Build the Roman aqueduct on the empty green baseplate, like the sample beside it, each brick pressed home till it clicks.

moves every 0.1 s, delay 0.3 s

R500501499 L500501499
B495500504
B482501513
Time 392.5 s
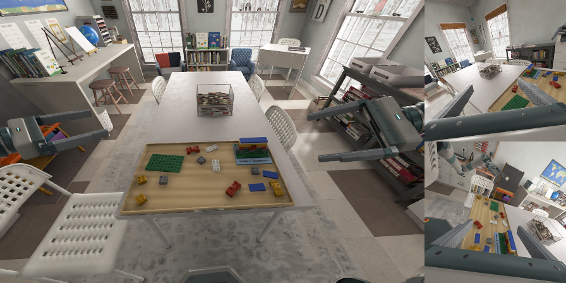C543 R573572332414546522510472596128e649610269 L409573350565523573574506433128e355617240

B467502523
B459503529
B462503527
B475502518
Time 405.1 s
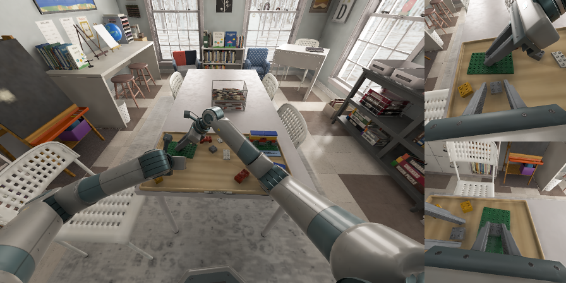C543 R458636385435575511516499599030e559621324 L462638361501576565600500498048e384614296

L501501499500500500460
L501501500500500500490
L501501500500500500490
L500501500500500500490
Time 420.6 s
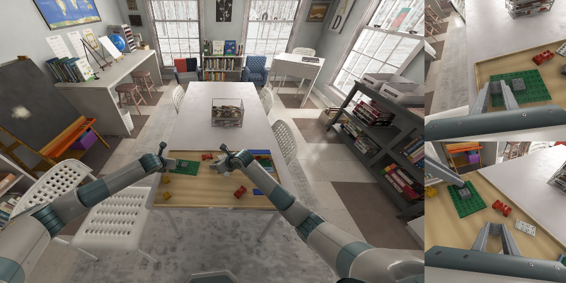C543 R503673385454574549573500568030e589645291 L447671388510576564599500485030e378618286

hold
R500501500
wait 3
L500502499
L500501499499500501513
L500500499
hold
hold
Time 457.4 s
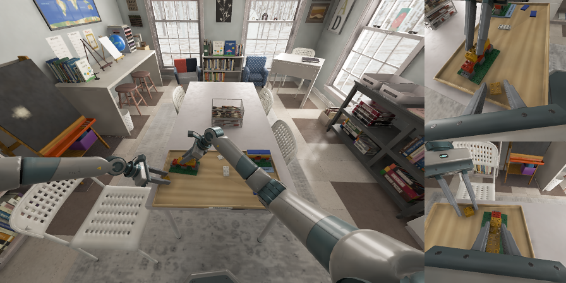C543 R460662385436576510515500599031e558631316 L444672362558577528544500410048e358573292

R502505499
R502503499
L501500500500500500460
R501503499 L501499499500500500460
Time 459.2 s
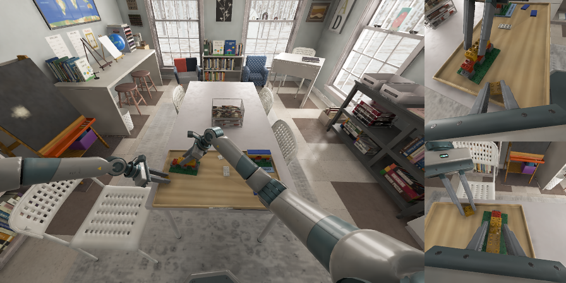C543 R461662384437577510515500599043e559630315 L444672361558577528544500410030e358572291

R531485496500520501500 L505477526500520500500
R533492496500523501504 L505478527501522500500
R534496496500524501500 L505478528501523500500
R534499497500524501500 L506480528501523500500
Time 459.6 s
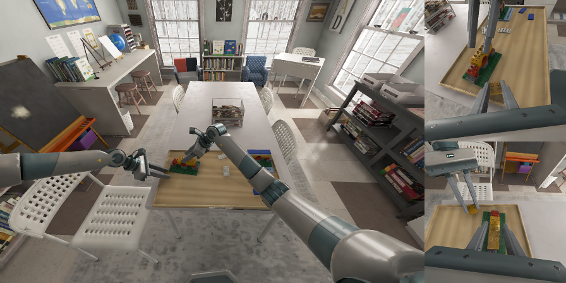C543 R467655383438577517525499597043e564633313 L444666367560577522535500406030e360574293

R534501496500524501500e510519476 L507482529500524500500
R534502496500524501500 L510487528500523500500
R535503496500525500500 L513493527500521500500
R535504496501525500500 L515501520501516500500
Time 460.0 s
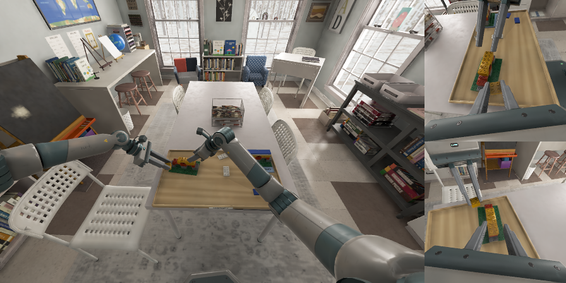C543 R476653383443577530547500588047e569637307 L445660375564577509513500401030e366576299

R534505496501525500500 L514507513501510500500
R534506496501525500500 L511509505
R533506496501525500500e513505489
R533506496501525500500e540486511
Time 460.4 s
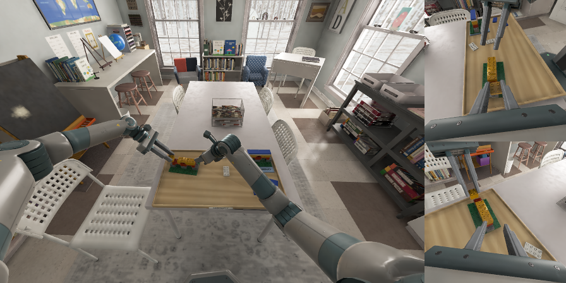C543 R487654381454576546571500570047e572645296 L449657384564576492488500401030e383579312

R533507496501524500500e564462535
R534508497501524501500e573441552
R535510496500524501500e566428558
R537512495499525501500e551424556
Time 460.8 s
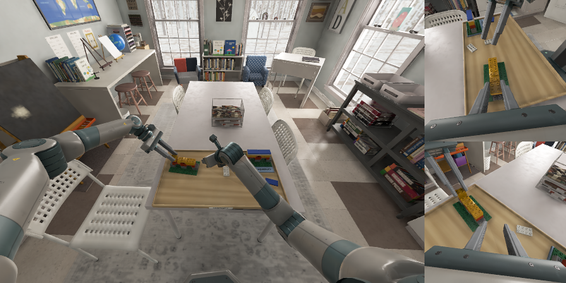C543 R498656381469576558588499548047e582643297 L451658385564576491485500401030e385580314

R537512494499525501500e533430549
R538513495499524500500e521443537
R537514495500521500500e513457526
R532515496500516500500e510469517
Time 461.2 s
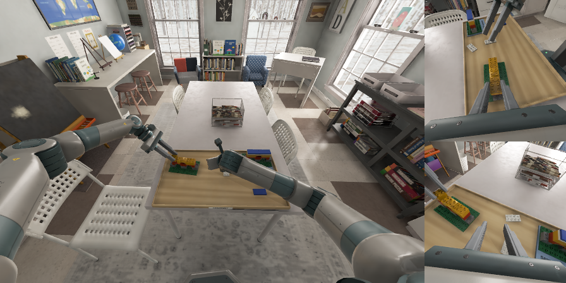C543 R508658379485575565597500523047e599622313 L451658385564576491485500401030e385580313

R523516496500510500500e508478511
R514513497e505486507
R507509498e502491505
hold
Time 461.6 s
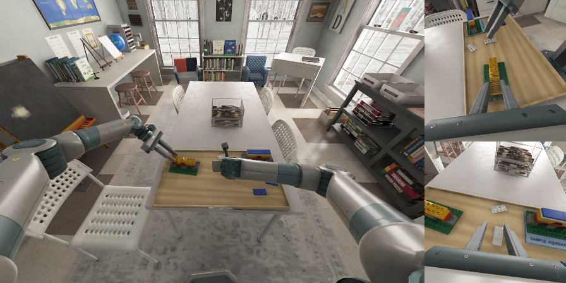C543 R518662378498574567600500503047e603612319 L451659385564576491486500401030e385580313

hold
hold
hold
hold
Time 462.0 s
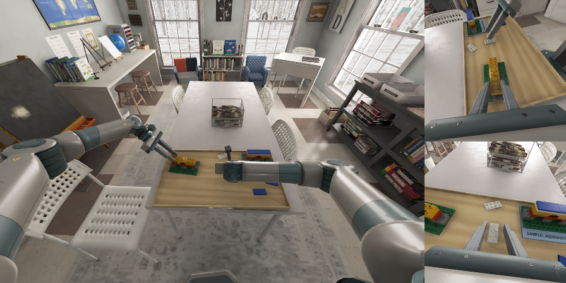C543 R521666378501575567600500499047e604609321 L451658385564576491486500401030e385580313

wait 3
L500501499
R499501500
hold
L500500499
R500500499
hold
hold
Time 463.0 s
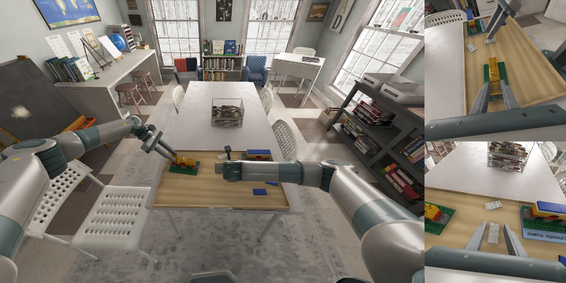C543 R521666378501575566600500499047e604609321 L451659385564576491486500401030e385580313

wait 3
R501505499e500496503 L503502499500501500500
R501509499e499494504 L505503498
R501512499e499491506 L505504498
R500513499e498490507 L504503498
R500513499e498489508
R500512499e497490507
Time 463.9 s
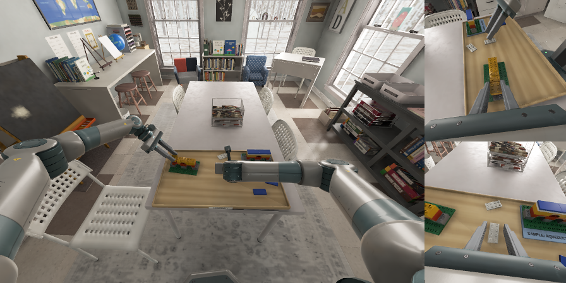C543 R521667378501575566600500499047e604608321 L451659385564576490485500401030e385581314

R501510499e498491506 L501504499
R501509499e498493505 L501508499
R500507499e498494505 L501512499
R500505499e498495504 L500514499
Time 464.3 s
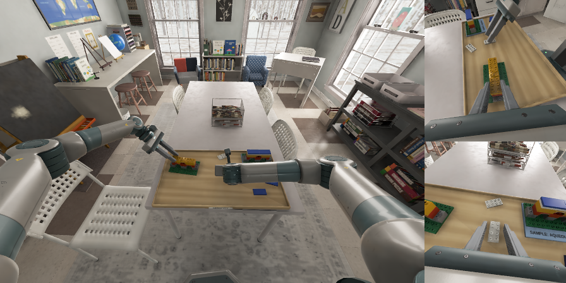C543 R521671378501575567600500499047e603606323 L452660385564576490485500401030e386581314

R500504499e499496503 L500519499
R501504500e499496503 L500522499500500501500
L500518499
R500503501 L500514499
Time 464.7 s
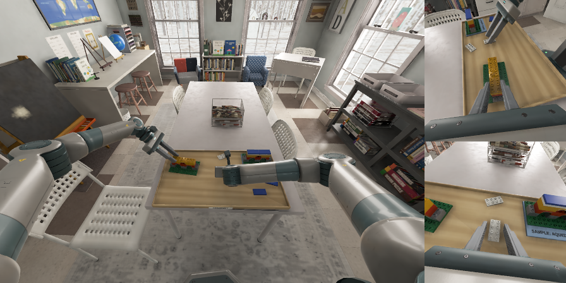C543 R521673378501575567600500499047e602604325 L452661386564576490485500401030e387583315

L500508499
L500503499
L500502498
R500500500500500500460
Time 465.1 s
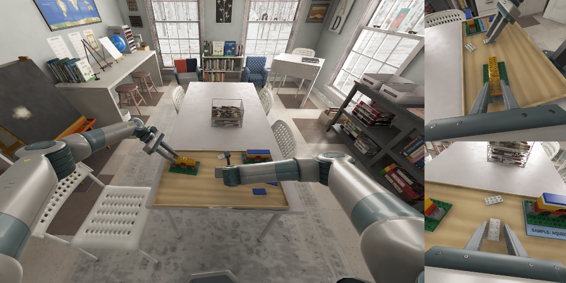C543 R521674379501575567600500499047e602604326 L452662386565576490484500401030e387583316

R501499499500500500460
R501499499500500500460
L500502499
hold
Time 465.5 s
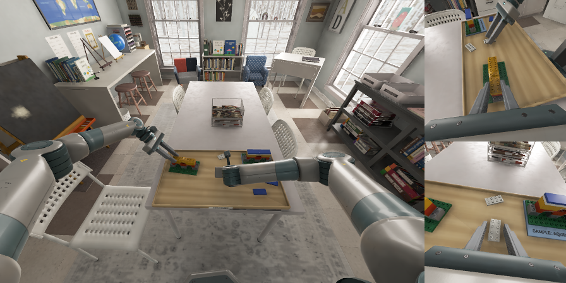C543 R521674378501575566600500499031e602603325 L452661385564576490484500401030e387582314

hold
hold
L500502499500500501513
hold
R500501499
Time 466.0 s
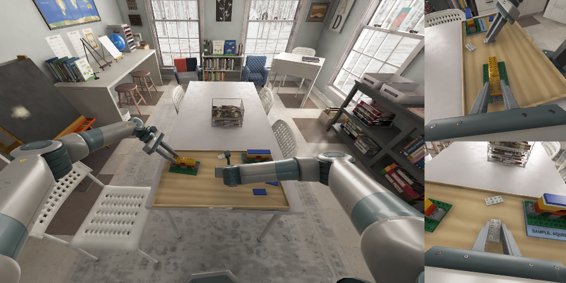C543 R521673378501575566600500499031e602603325 L452661385564576490485500401030e387582314

hold
R498497499 L500496499
R494491500 L500488499
R486485501500497500500 L502477503500496500500e494483501
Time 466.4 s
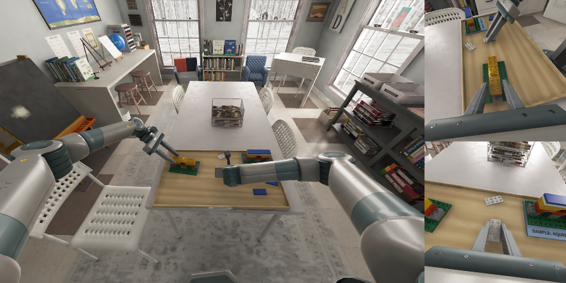C543 R521674378501575566600500499031e602603325 L452662385564576490485500401043e387582314

R478481502500491500500 L506467509500491499500e491478500
R473481502500485500500 L511466519500485498500
R471482502500480500500 L516472529500480498500
R472484502500477501500 L520483537500477498505
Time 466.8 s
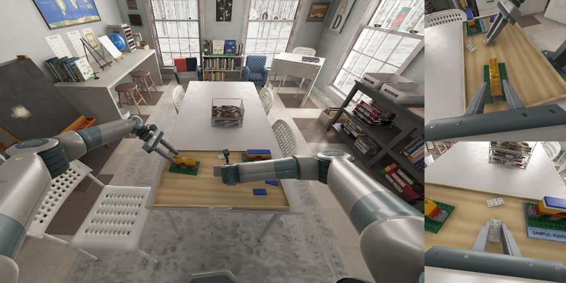C543 R519671378500575566600500500031e601603326 L452658385564576491486500401043e386580314

R473486502500476501500 L523494542501476498500
R473486503500475501500e507474508 L523503544501475497500
R473486502500475500500 L523509544501475497500
R473485502500475500500 L522512541501477497500
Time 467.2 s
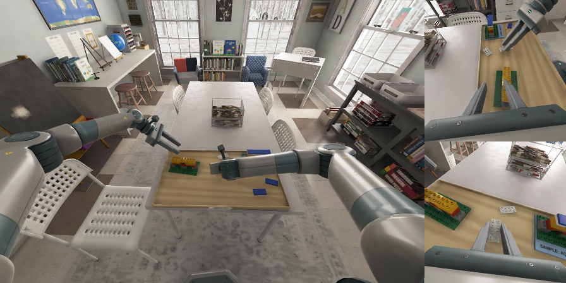C543 R510665379486575565598500521031e601598328 L457649395566575504507499400048e384575315

R473486501500476500500 L519514538501479498500
R472487501500476500500 L516514531502484499500
R472487501500475500500 L512514522501490499500
R472487502500475500500e494468512 L508511513501495500500
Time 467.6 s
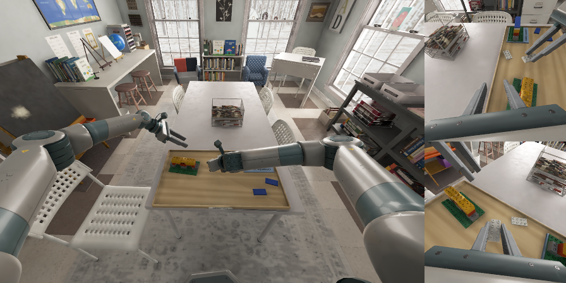C543 R501660380469575559588499547031e603590330 L464652409564573522533499406048e390576318

R472488501499475500500e491465513 L504507506
R472488501499476501500e487463514
R472488500499476501500e482460515
R472489501500476500500e477456516
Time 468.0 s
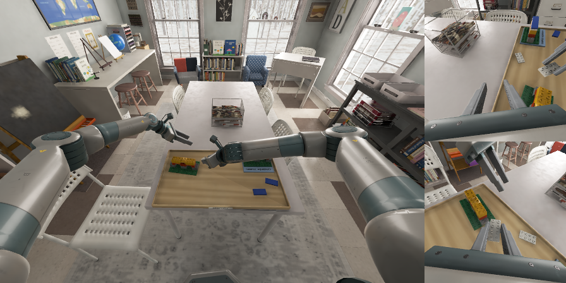C543 R492656380455575548573499569031e602583333 L468656416562573530543499410048e396579320

R471490501500475500500e467451518
R473492501500476500500e462451517
R475493502500479500500e463460514
R477495502501481500500e468475510 L500500499
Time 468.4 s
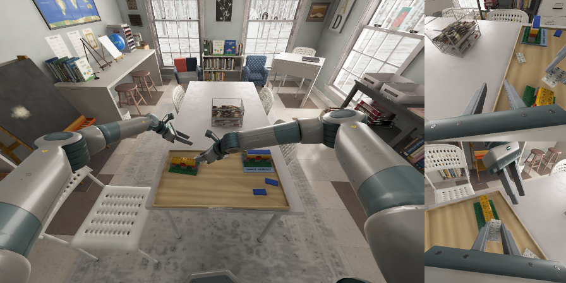C543 R482652381442575532548500587031e595568339 L468656417562573530544500410048e397580321

R476500502501482500500
R475506501501483500500
R478511500500486501500
R485515498
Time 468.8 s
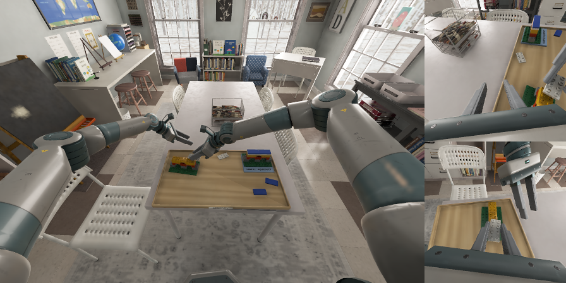C543 R474651382437575518527500596031e585558342 L468656417562573530544500410048e397580321

R493512498
R498508498
hold
hold
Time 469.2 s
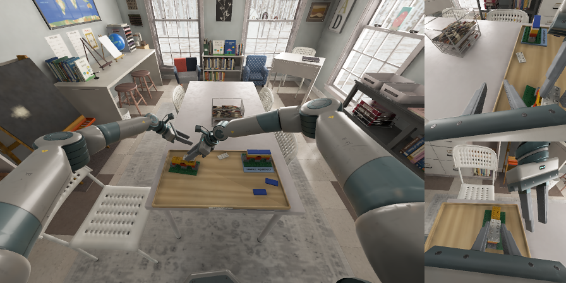C543 R468654382435575510516500599031e582567342 L468656416562573530544500410048e397580320

hold
hold
hold
hold
R500502499
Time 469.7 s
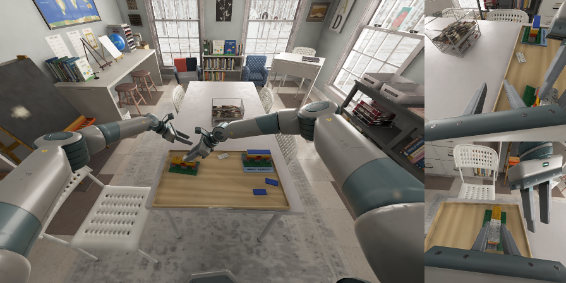C543 R468655382434575510515500599031e581568342 L468656417562573530544500410048e397580320

R500503499
hold
R501502499
hold
R501502499
R500504499
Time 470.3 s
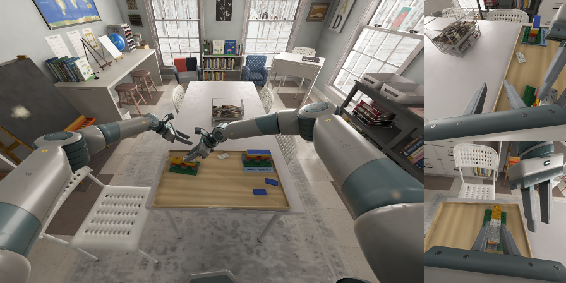C543 R468656382434575510515500599031e581569342 L468656417562573530544500410048e397580320

R500508499
R500513498
R501515498
hold
R501512498
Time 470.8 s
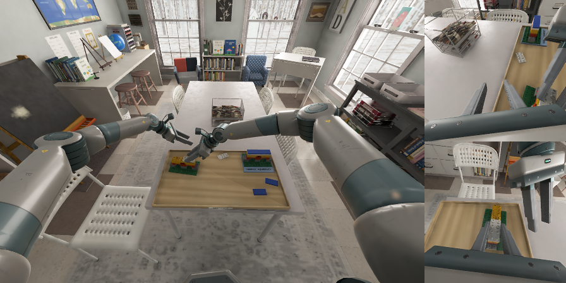C543 R468657382434575510515500599031e581570342 L468656417562573530544500410048e397580321

R501509498
R501507498
R501506498
hold
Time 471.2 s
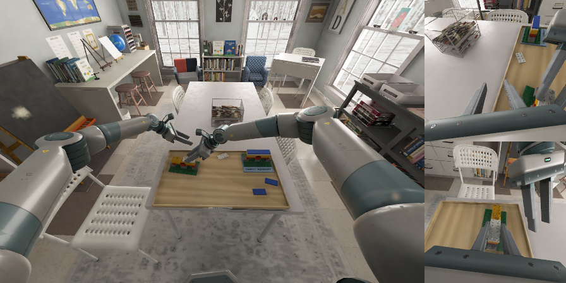C543 R468657383433574511516500599031e581571343 L468656417562573530544500410048e398580322

hold
R501506498500500498513
hold
hold
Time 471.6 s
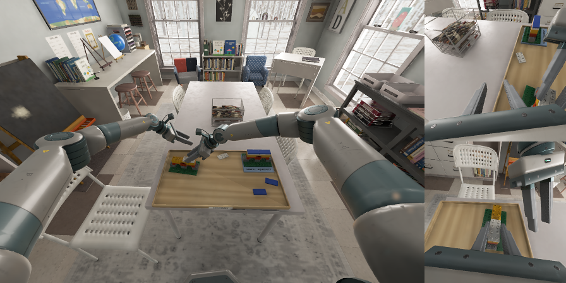C543 R468657383434574511516500599031e581571342 L468656417562573530544500410048e398580321

hold
R500498498500500500500
R503492497
R508485496500501500500 L501500499
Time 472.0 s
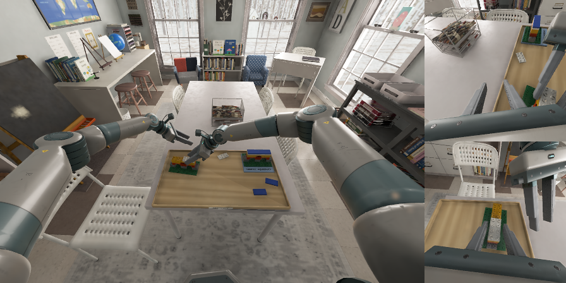C543 R468659382435575510516500599044e581570342 L468656416562573530544500410048e397580320

R521480491500505500500e516466500 L507497498
R533479487500509500500e522452498 L515495495e505498503
R538485484500512500500e525455496 L523495493e508492506
R536492482500513500500e531478493 L529498491
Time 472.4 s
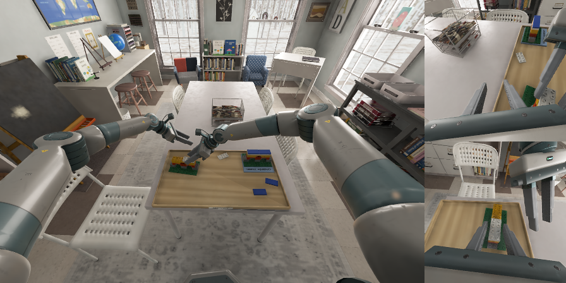C543 R469656382435575511516500599044e583566342 L468656416562573530544500410048e397580320

R532497483499514500500e539507488 L531501491
R533500483499516500536e547529483 L538505489
R539502483499519500500e552540477 L548507487
R545503482500523500500e553540473 L559510484500500500488
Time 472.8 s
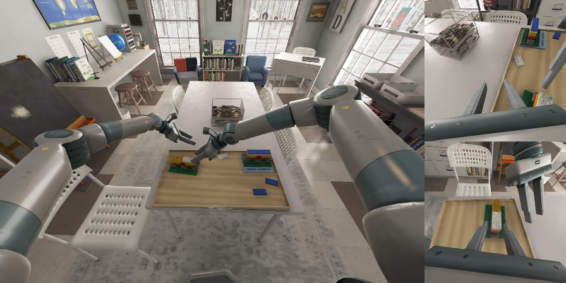C543 R480651378437575519528499596044e593557340 L475655415562573530544500410048e399577322

R550505482501525500500 L565513482
R552506481501526500500 L565515482
R552507481500526500500 L562515483
R551508481500526500500e535527471 L556514485
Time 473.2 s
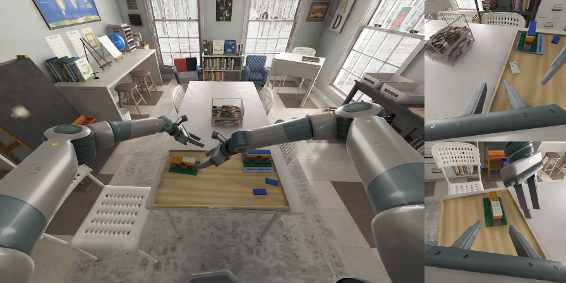C543 R493652372443576531548500588080e610570332 L490657411562573530544500410037e407576325

R551508481500526500500e530522473 L548513487
R551509480500526500500e526520474 L538512489
R551510479500526499500e524520475 L527511491
R551511479500526499500e520519476 L517509494
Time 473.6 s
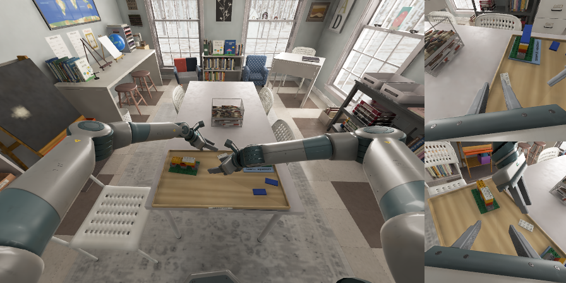C543 R509654366454576546571500571080e622581322 L510662407562573530544500410036e418576329

R551511479500526499500e519517477 L509506496
R544510480500523500500e517523474
R533508484500518500500e514538467
R524506488500513500500e510551459
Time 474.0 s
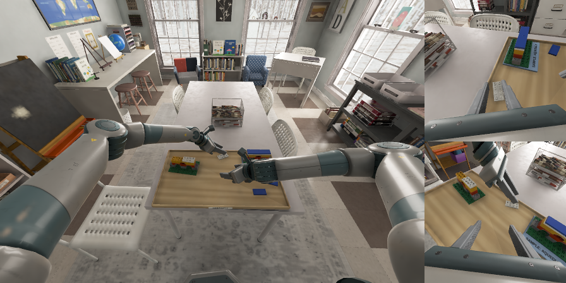C543 R524656361467576556586500551080e628586316 L518665404562573530544500410036e424577330

R518505492500509499500e505560454
R516504494500507499500e502553457
R511503497e500535471
Re500517485
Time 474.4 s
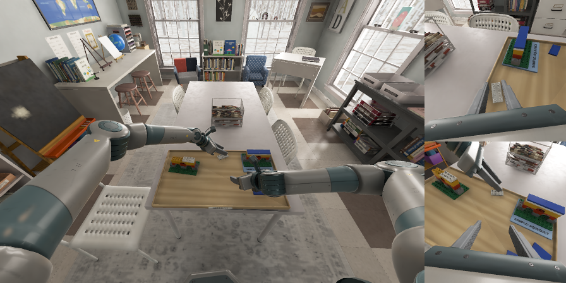C543 R536659356480576562595501530080e633602302 L519666404562573530544500410036e425577330

R502501500500501500500
hold
hold
hold
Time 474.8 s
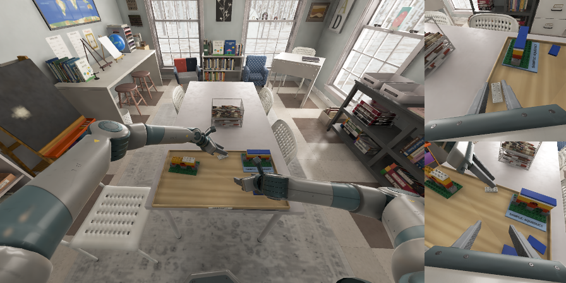C543 R540660355484577562597500525080e633610295 L519666404562573530544500410036e425577330

hold
hold
hold
R498500498 L498500498
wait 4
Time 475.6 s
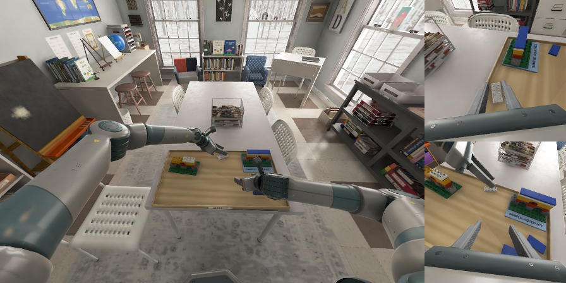C543 R540660355484577562597500525080e633611295 L519666404562573530544500410036e424577330

L499506499500500499503
L499512499
L498518499
L499519499
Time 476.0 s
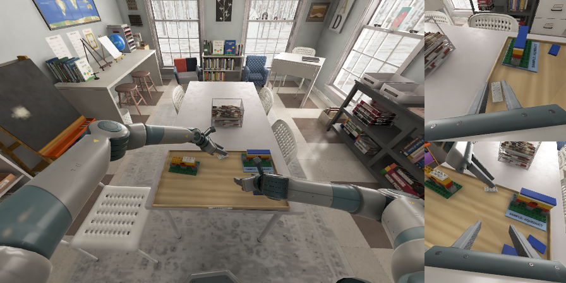C543 R540660355484577562597500525080e633611295 L519666404562573530544500410039e424578330

L499515499
L500512498
L499508499
L500506498
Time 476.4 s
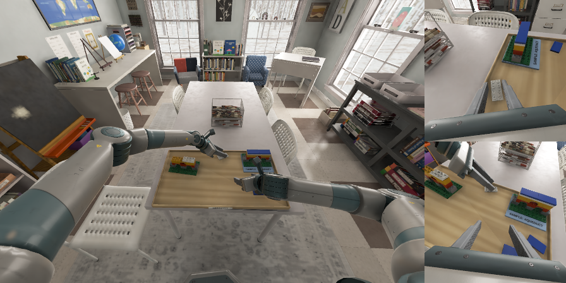C543 R540660355484577562597500525080e633611295 L519671404562572530544499410039e425582329

hold
hold
hold
L499500499501500500461
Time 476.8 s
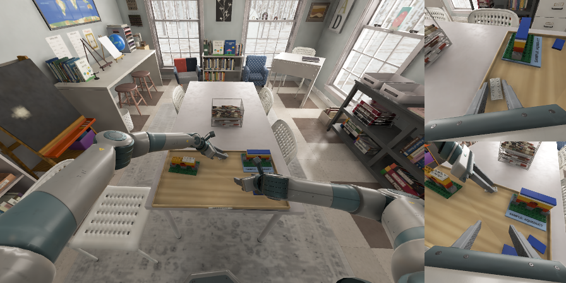C543 R540660355484577562597500525080e633611295 L519674404562572530544499410039e426585328

hold
hold
hold
hold
hold
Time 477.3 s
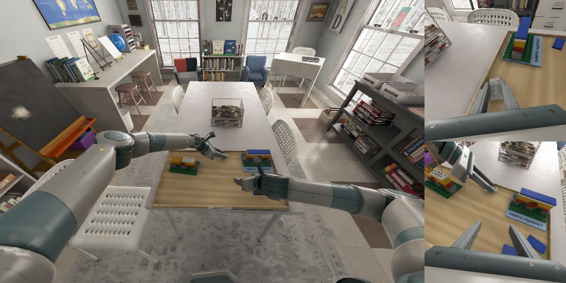C543 R540660355484577562597500525080e633611295 L519674404562572531544500410031e426585328

R505497500500497500500 L497492499
R512495501500493500500 L493483497
R520495503500487499500 L482472494500503500500
R524497503500481499500 L469467490500507500500
R527500503500477500500 L454466487500512500500
R527501502500475500468 L443468484500516500500
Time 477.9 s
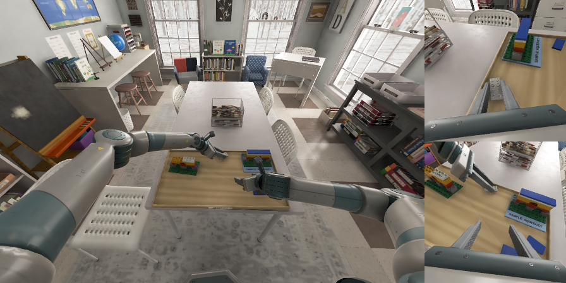C543 R542659355481577561596500529080e638606292 L518671404562572531544500410031e423581329

R527503502500475501500 L437471482499519500500
R527504502501475501500 L434475481499520499500e452499482
R528504503501475501500 L433478481499520499500e458499482
R528505503501475500500 L432481480500520499500
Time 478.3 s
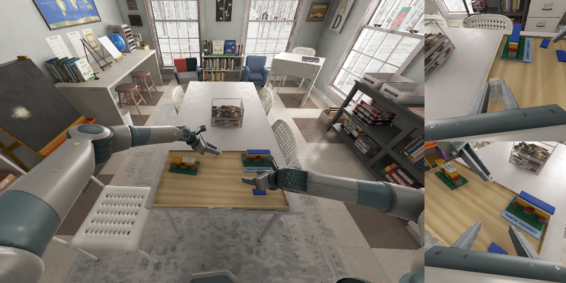C543 R550659356468577554586500551051e650593285 L504661400565572523533501405031e406578325

R527504503500476500500e511464498 L434483480500519500500
R525504503500477500500e507469502 L436486481500518500500
R525504503500478500500 L441490482500517500500
R524505502501479500500 L445494483500516500500
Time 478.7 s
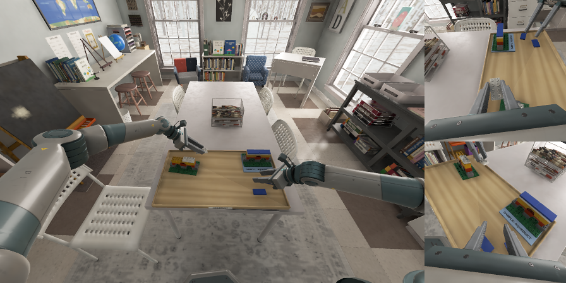C543 R559661357453577544568500573048e656581280 L483653395569572508512500401031e392578319

R524506502501479500500 L450500483500514500500
R525507502501478500500 L457506485500511500500
R524507502500480501500 L467512487499507500500
R520508501500485501500 L480516490499504500500
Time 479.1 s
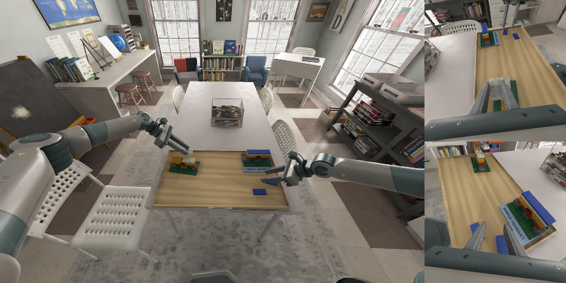C543 R567662358445577533551500586048e658575281 L466650390569572497495501400031e387578316

R514508501 L491516493
R508506500 L497511496
hold
hold
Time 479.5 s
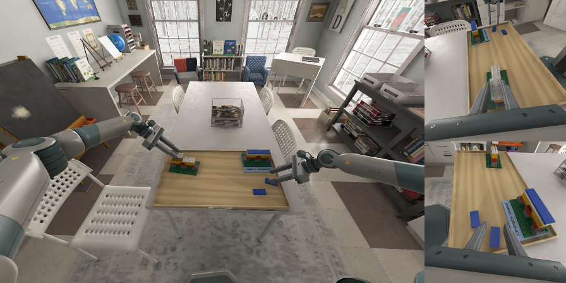C543 R575665360439577520531500595048e657577281 L454654385569572490485500401031e385581314

hold
L500501499
hold
hold
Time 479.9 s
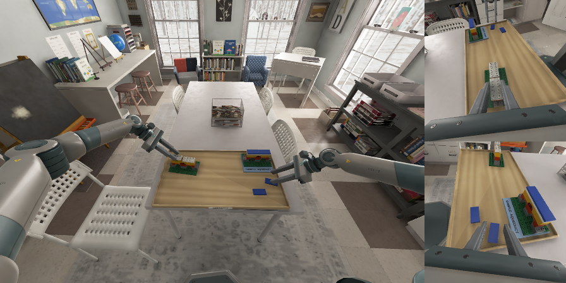C543 R577666360438577519529500596048e657577281 L454656385568572489485500401031e385581314

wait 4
R499505499 L503501498
R499509499 L506502498
R499513498 L506503498
R499514499 L504504498
R499514499
R499513499
